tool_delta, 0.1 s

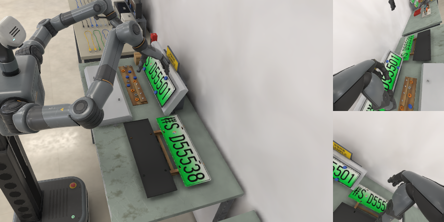R 2 721 1021, 0 100 0, 97 0 23, 96, tips 17 -13 122, 29 106 123, 6 107 125, -18 107 121. L -190 846 1438, 1 100 -2, -92 2 40, 15, tips 18 -23 107, 26 -65 107, 6 -44 74, -13 -41 66. Base. Camera 1209, 6 69 72, 100 -9 0

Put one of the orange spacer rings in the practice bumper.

R500500500500500500500t500500500i500500500m500500500r500500500 L488480525501500519499t500497499i500501500m500500500r500501501 B500500500
